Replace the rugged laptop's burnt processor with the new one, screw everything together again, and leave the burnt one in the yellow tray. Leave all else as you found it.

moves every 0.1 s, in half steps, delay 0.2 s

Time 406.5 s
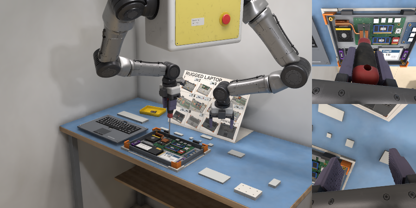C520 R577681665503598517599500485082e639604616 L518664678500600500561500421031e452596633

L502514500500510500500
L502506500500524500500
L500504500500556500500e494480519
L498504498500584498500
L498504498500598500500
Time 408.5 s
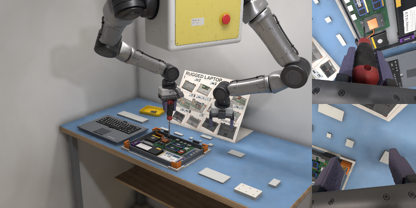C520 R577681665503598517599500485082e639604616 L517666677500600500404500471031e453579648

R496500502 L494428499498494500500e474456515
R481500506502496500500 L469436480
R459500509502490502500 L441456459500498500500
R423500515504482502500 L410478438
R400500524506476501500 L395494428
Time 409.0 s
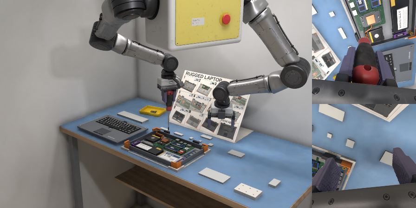C520 R576681665503598518599500486094e638605617 L515652676500600500406500466031e446571649

R381500530506472501500 L386500423
R375500533506472501500 L384500421
R373500531508470503500 L386502421
R373502529508470503500e412534553 L386502421
R375506531506470501500 L388500421
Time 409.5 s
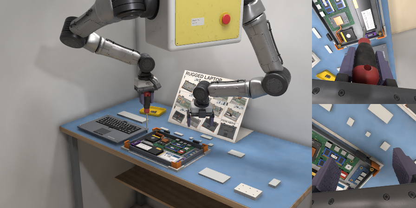C520 R549681672497597523600502508094e621616625 L488650657500600501406500466031e419565634

R373512533506470501500 L386500421e419476379
R375520529508470503500 L386500423e429482364
R378526527508470503500 L390502423e440482356
R379528529506470503500 L410500436e460478384
R377528531506470503500 L434500456e476484414
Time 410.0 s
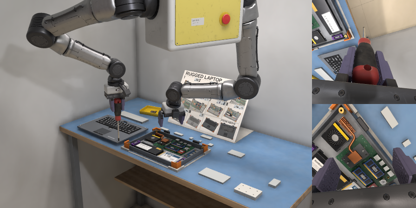C520 R515684680488595528594502535094e595623639 L457650636500600500406500466031e397559604

R383526530506472503500 L465500480e491494455
R392524527506474501500
R418518520504480502500 L500498500
R447512512504486502500
R478506503
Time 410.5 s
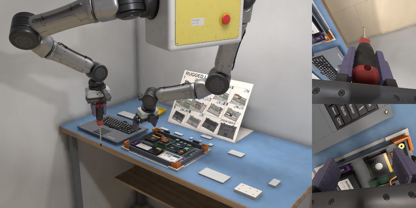C520 R483691688479593529581500558094e566620650 L443650626500600500406500465031e391556585

R494502501
hold
hold
L500500500
hold
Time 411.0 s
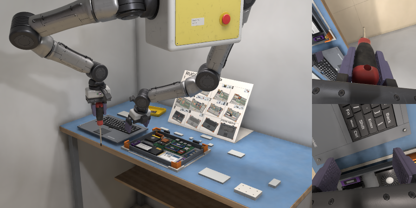C520 R476693689476593529577499563094e558618653 L443650626500600500406500465031e391555585

L500502500
R500502500
hold
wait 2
B504502502
B514505508
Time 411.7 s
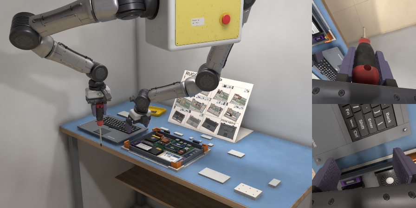C520 R476693689476593529577500563094e558618653 L443650626500600500406500466031e391556585

R496498502 L496498500 B528510516
B541514524
B550516529
B555517531
B555516531
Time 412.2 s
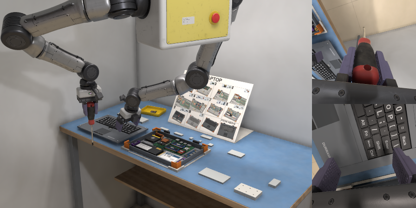C520 R461693695475593528574500567094e548618661 L430650630500600500408500460031e383556586

B550513528
B540509523
B527506515
B512502507
hold
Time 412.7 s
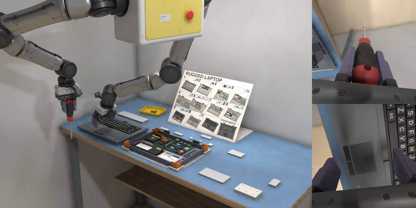C520 R431693706472593526567500574094e520618681 L407650638500600500413500451031e364556589

hold
hold
hold
hold
hold
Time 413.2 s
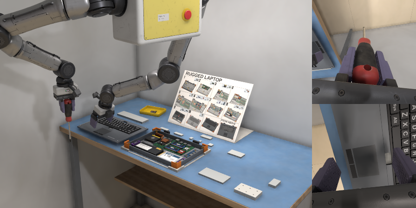C520 R430693706472593525566500575094e517618683 L407650638500600500413500451031e362556589

hold
R500516498
R501532494
R501540492498498500500
R499538494
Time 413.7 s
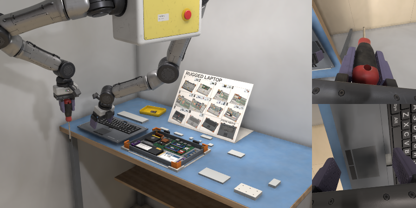C520 R430696706472593525566500575094e516618683 L407650638500600500413500451031e362556589

R500528498
R500516500
R500508500
R500502500
hold
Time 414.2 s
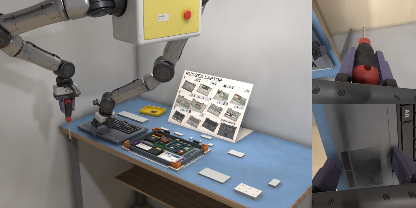C520 R430703705472593524566500575094e511616682 L407650638500600500413500451031e362556589

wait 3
R500500500500500500460
R500500500500500500460
R500500500500500500460 L500500500
R500500500500500500460
R500500500500500500490
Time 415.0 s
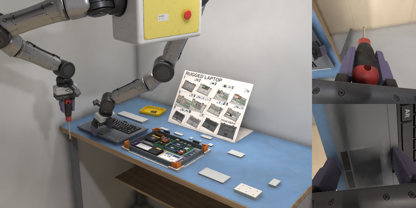C520 R430703705472593524566500575090e511616682 L407650638500600500413500451031e362556589

R500500500500500500490
R500498500500500500490
R500492500
R500478500
R498460500
R498452500
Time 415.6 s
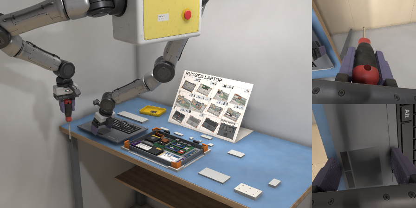C520 R430702705471593524566501575089e511616682 L407650638500600500413500451031e362556589

R500456502
R500470500
hold
hold
hold
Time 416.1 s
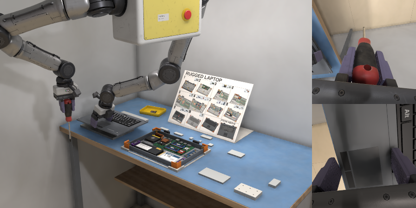C520 R430692705471593524566501575089e518618682 L407650638500600500413500451031e362556589

hold
R511498491502500498500
R528498479
R552500460
R568500443e578520475
R579500434
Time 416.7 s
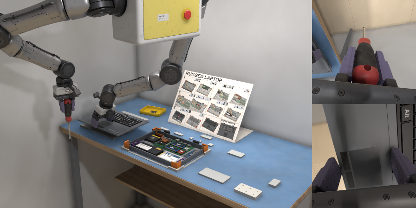C520 R432692703472593524566500575089e521620681 L407650638500600500413500451031e362556589

R582500432
R582500432
R584500429
R582500430
R584500429e580494464
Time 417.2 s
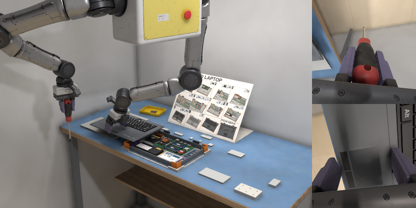C520 R453692686472593524566500575089e543624672 L407650638500600500413500451031e362556589

R582500432e577490467
R582500432e574486463
R582500430e572480459
R584500429e570478459
R582500432502500498500e566476462
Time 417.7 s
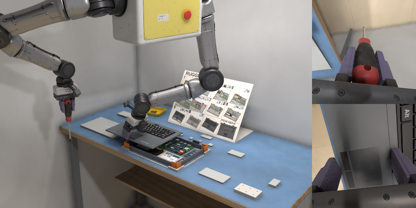C520 R475693667472593524566500575089e565622661 L407650638500600500413500451031e362556589

R577502434
R562508448
R546514462
R526514481
R509512493
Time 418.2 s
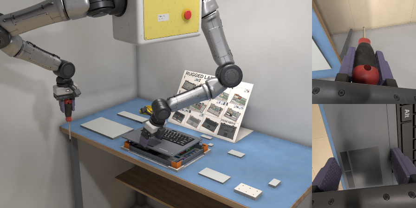C520 R495694650472593525566500575089e581616652 L407650638500600500413500451031e362556589

R500506500
hold
hold
hold
hold
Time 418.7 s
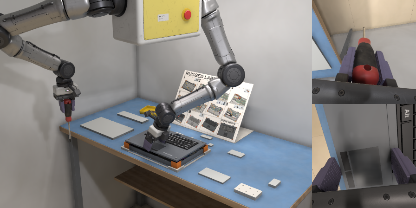C520 R499696647472593524566500575089e582615650 L407650638500600500413500451031e362556589

R500502500
R502506500
R500512500
R500512500502502500500
R500510500
R500508500
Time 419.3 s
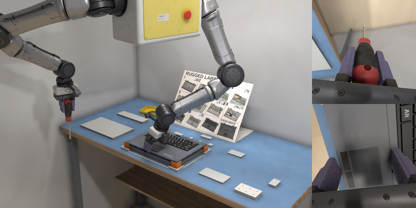C520 R499698647472593524566500575089e582615650 L407650638500600500413500451031e362556589

hold
hold
R500504500500500498510
hold
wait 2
R500498500 L500500502500498500500
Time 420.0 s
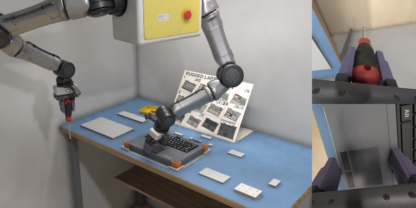C520 R499700647472593525566500575089e581615650 L407650638500600500413500451031e362556589

R500488500 L497500508500486500500
R502474504498502500500 L492502517500470500500
R512460519498508500500e526490513 L487506530500448500500
R525452537496516498500 L483508540500428500500
R544460565494528497500 L480508551500414500500
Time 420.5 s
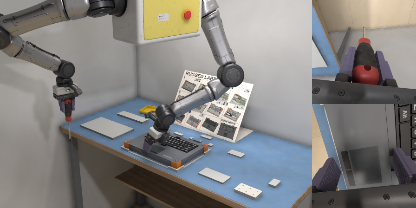C520 R499697648472593525567500575094e582615650 L406650640500600500419500442031e362557590

R556470584491540495500 L478508553500410500500
R566476599489548495500 L478510553500408500500
R569480604489550495500e545476535 L478510553500408500500
R571482604489548495500e539476542 L478510553502408502500
R569480604489548493500e535478538 L478510553502408502500
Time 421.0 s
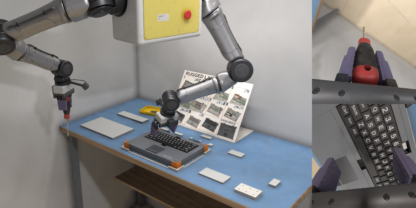C520 R511687665482595525585502552094e593610655 L401653652500600500482500402031e364563594

R566480599489548495500e530478535 L478510553500406500500
R561482589491544495500e526480533 L478508551500408500500
R547486569493532495500 L480508549500412500500
R530492545496520497500 L481508545500420500500e511518527
R513496521498510498500 L486506534500440500500
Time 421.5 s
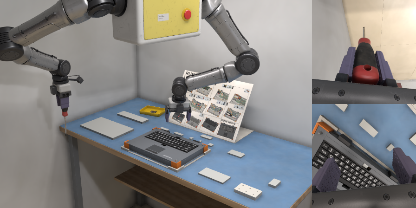C520 R529682692497598520599501511094e603603665 L395656667500600500563500422031e368570600

R505498507500504500500 L491500523502462502500
R500500500 L495500509500480500500
L498500502500494500500
hold
hold
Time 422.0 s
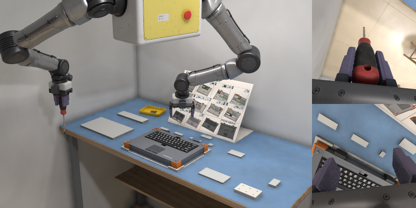C520 R533681698500598517600500501094e604602668 L392657674500600500592500461031e370574605

hold
hold
hold
L500498498
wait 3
B499500499
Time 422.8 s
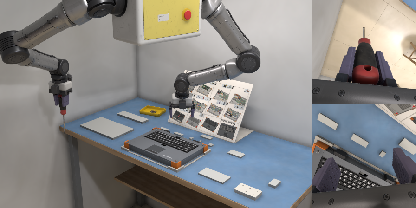C520 R533681698500598518600500501094e604602668 L392657674500600500592500460031e370574604

B493499495
L502500500 B483497488
B471495480
B460492472
B451489465
B443487459
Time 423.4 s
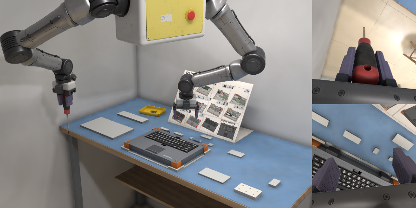C520 R540681693500598518600500498094e610602660 L398657674500600500590500457031e375574604

B439484455
B437481454
B438479454
B441477456
B447477460
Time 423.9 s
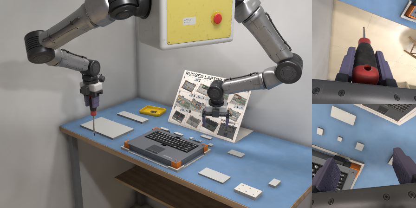C520 R575681667503598517598500483094e639602624 L432657669500600500583500444031e398574604

B455479465
B464482471
B474487478
B484492487
hold
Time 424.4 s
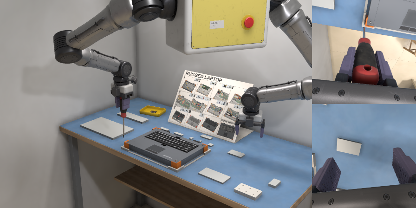C520 R607681641506598517595500469094e664602589 L466657663500600500574500433031e423574604

hold
hold
hold
hold
hold
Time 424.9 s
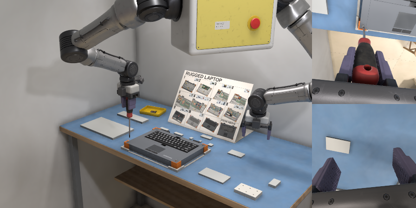C520 R611681637506598517594500467094e668602584 L470657663500600500573500431031e426574604

hold
L498508500
L498516500
L500514498
L500508500
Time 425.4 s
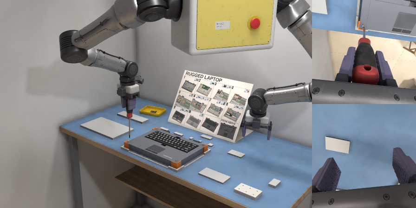C520 R611681637506598517594500467094e668602584 L470657663500600500573500431031e427574604

L498502500500498500500
L500500500
hold
hold
hold
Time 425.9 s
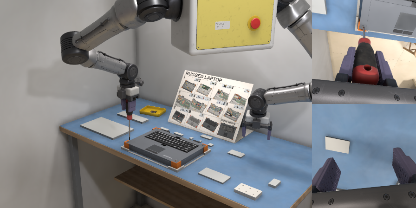C520 R611681637506598517594500467094e668602584 L470660663500600500573500432031e427575604

hold
hold
L498500502
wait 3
L498500500
L494504501
L494508499
L498512498500502500500
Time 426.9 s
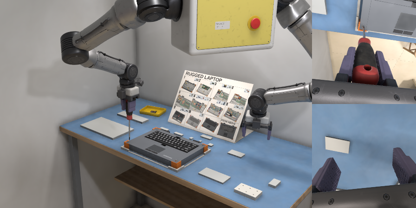C520 R611681637506598517594500467094e668602584 L470660663500600500573500432031e427575604

L500510500500510500500
L500506500500526502500
L500504500500562500500
L500504498500596500500
L500504498500612500500e498478520
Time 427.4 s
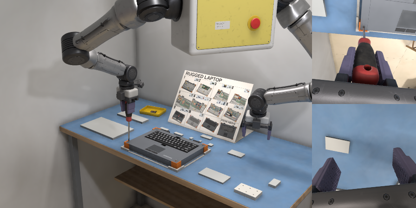C520 R611681637506598517594500467094e668602584 L470662663500600500567500426031e428576605

L500504498500618502500
L500504498500618502500
L498504498502618502500
L498504498502618500500e501476522
L498504500500620502500
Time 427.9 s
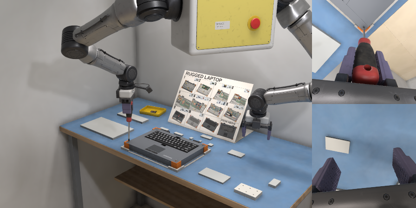C520 R611681637506598517594500467094e668602584 L470662663500600499475499403031e427570609

L500504500500618502500
L498504498502618502500
L498504498502618500500
L498504500500618500500e507476523
L500504502500618502500
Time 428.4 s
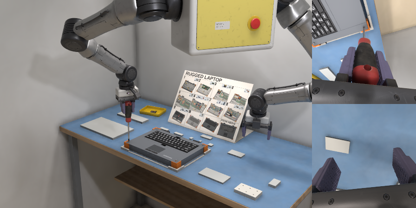C520 R611681637506598517594500467094e668602584 L469662662500600499403500476031e427564614

L500504500502610502500
L498504500502570500500
L498504500502528500500
hold
hold
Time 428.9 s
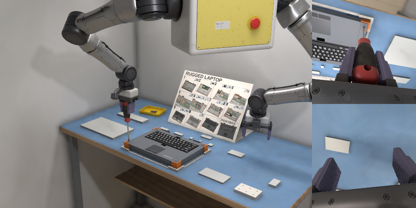C520 R611681637506598517594500467094e668602584 L469662662500600499423501564031e429559619

L500494500500492502500
L498486500500478502500
L500484500502440500500
L500490498502400500500e492510485
L502496498500382500500
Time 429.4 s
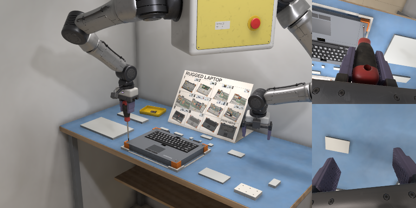C520 R611681637506598517594500467094e668602584 L469660662500600500420500560031e428558618

L502496500500380500500
L502496500500378500500
L502496500500378500500
L502496502500378500500e498518484
L502498502500378500500
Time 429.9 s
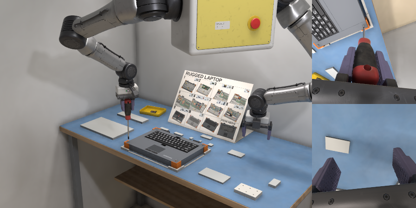C520 R611681637506598517594500467094e668602584 L469659662500600500407500463031e426563613

L502500502502378500500
L500500500500378502500
L500500500500378500500e502520486
L498500504500378500500
L498500502500378500500
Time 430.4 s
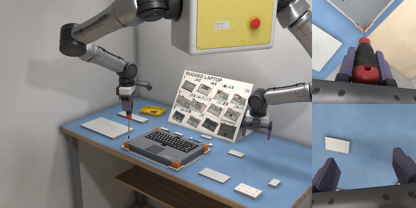C520 R611681637506598517594500467094e668602584 L470658662500600500493500400031e426569608

L500500500500378500500
L500500500502378502500
L498500502502378502500e504520485
L498500502500378500500
L498500502500378500500
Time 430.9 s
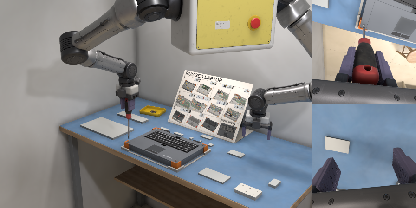C520 R611681637506598517594500467094e668602584 L469658663500600500587500451031e427576603

L500500500502378500500
L498500498502380500500e506522481
L498500498500378500500
L498498500500378500500
L500500498500378500500
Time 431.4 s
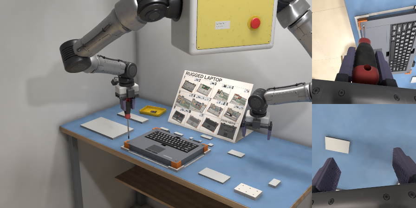C520 R611681637506598517594500467094e668602584 L469658663500600500582500558031e429582598

L500500498502378500500e510524481
L500504498502380502500
L500506498500378502500
L502508498500378500500e520530481
L502506498500386500500e524532479
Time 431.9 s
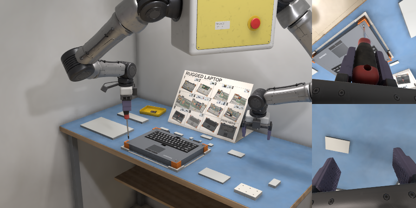C520 R611681637506598517594500467094e668602584 L469658663500600500483500599031e432589593

L500502500500428500500
hold
hold
L498500500
hold
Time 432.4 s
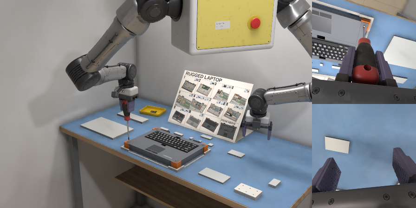C520 R611681637506598517594500467094e668602584 L469660662500600500419500559031e437595589

hold
L500508500e507510495
L502514500e515518492
L504514498500508500500e515518492
L500506500500524500500
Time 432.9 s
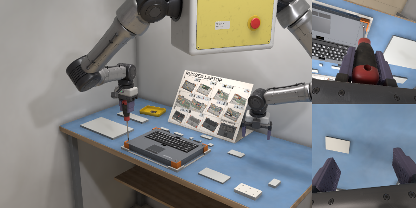C520 R611681637506598517594500467094e668602584 L469661662500600500420500559031e437596589

L500504500500564500500
L500504502500600500500
L500504502500618500500
L500504502500622500500e478468521
L502504500500622500500
